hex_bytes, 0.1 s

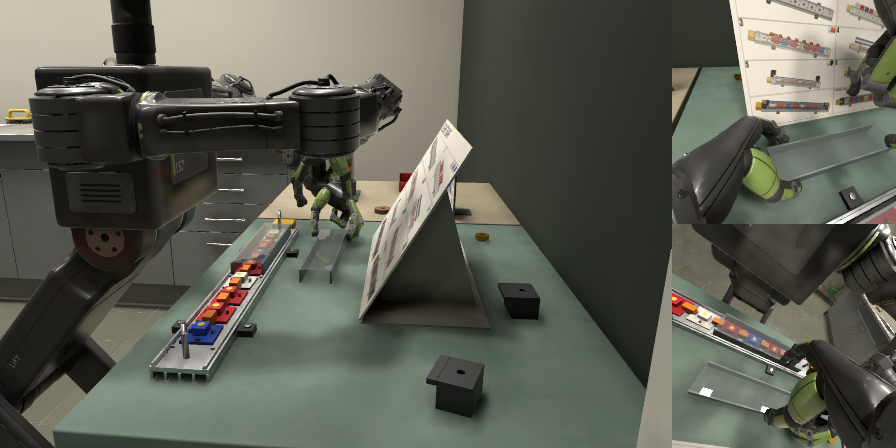R -26 245 1016, 0 100 -1, -95 0 30, 71, tips 15 3 124, 24 90 126, 7 90 125, -10 40 66, -21 39 59. L -9 340 1121, -13 76 -64, -99 -6 13, 59, tips 15 -10 124, 24 -84 125, 6 -84 126, -11 -43 56, -22 -42 51. Base. Camera 368, 0 28 96, 100 0 0

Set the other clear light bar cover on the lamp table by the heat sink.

7D77E38D080B7EE76741F80080080080080080080080080080080080080080080083B7FA7B48008008003E48007F38008008137FF80082180080080080080080D81A800800800
